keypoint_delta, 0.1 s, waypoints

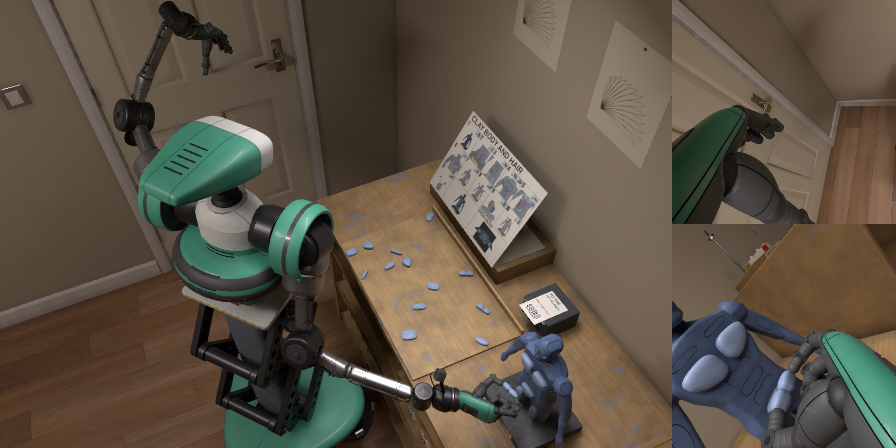R 312 1459 728, 85 11 51, 52 -3 -86, 26, tips 17 19 107, 16 76 107, 7 45 63, -10 43 56, -22 42 51. L -437 1004 1579, 0 100 0, -47 0 -88, 96, tips 15 12 123, 21 -106 124, 4 -106 125, -13 -107 122, -28 -104 102. Base. Camera 1633, -6 74 67, 100 9 0

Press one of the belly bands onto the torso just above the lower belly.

R510518518530468459507472478t500506499i501493499m500500500r500499501l501500501 L500500500 B500500500
